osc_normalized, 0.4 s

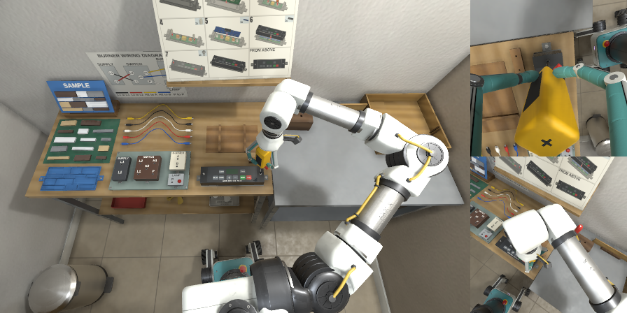R 444 -173 180, -1 1 -100, -70 72 1, 35, tips 0 -22 197, 19 2 196, -19 24 199. Camera 106 -18 953, 43 -6 -90, -15 -99 0

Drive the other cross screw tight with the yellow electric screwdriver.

[0.036, 0.273, 0.122, 0.001, 0.000, -0.042, 0.79, -0.013, 0.002, -0.002, 0.054, -0.122, 0.006, 0.066, 0.115, 0.010]
